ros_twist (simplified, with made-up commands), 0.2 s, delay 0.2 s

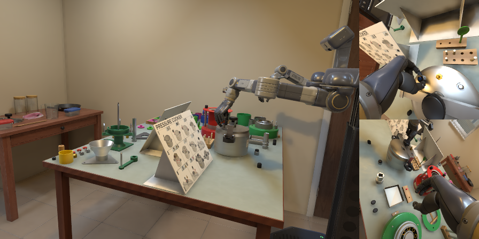R 371 -341 290, 0 0 -100, 79 62 0, 25, tips 15 27 124, 23 67 126, 6 67 125, -10 40 66, -21 39 59. L 583 66 179, -21 -15 -97, -77 -58 26, 9, tips 16 -29 124, 16 -62 126, 7 -44 66, -10 -41 58, -21 -40 53. Base. Camera 368 1457 493, 32 -92 -21, -94 -33 4

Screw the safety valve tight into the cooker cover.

right_twist: {linear: {x: 0.000, y: 0.000, z: 0.000}, angular: {x: 0.00, y: 0.00, z: 0.00}}
right_gripper: {position: 0.025}
right_thumb: {thumb_x: 0.000, thumb_y: 0.000, thumb_z: 0.000}
right_index: {index_x: 0.000, index_y: 0.000, index_z: 0.000}
right_middle: {middle_x: 0.000, middle_y: 0.000, middle_z: 0.000}
right_ring: {ring_x: 0.000, ring_y: 0.000, ring_z: 0.000}
right_little: {little_x: 0.000, little_y: 0.000, little_z: 0.000}
left_twist: {linear: {x: 0.002, y: -0.007, z: -0.001}, angular: {x: -0.02, y: 0.01, z: -2.09}}
left_gripper: {position: 0.000}
left_thumb: {thumb_x: 0.000, thumb_y: 0.000, thumb_z: 0.000}
left_index: {index_x: 0.000, index_y: 0.000, index_z: 0.000}
left_middle: {middle_x: 0.000, middle_y: -0.005, middle_z: -0.003}
left_ring: {ring_x: -0.005, ring_y: -0.004, ring_z: -0.009}
left_little: {little_x: 0.000, little_y: 0.000, little_z: 0.000}
cmd_vel: {linear: {x: 0.000, y: 0.000}, angular: {z: 0.00}}
